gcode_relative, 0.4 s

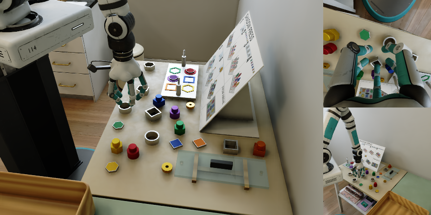R 364 101 871, -1 0 -100, 31 95 0, 47, tips 0 -32 147, 30 -10 147, 19 26 147, -19 26 147, -30 -10 147. Base. Camera 834 -488 1418, -39 68 -62, 87 49 -1

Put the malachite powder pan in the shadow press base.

G91 G1 X-8.9 Y-48.6 Z-21.7 A0.4 B0.0 C-1.0 S47.6
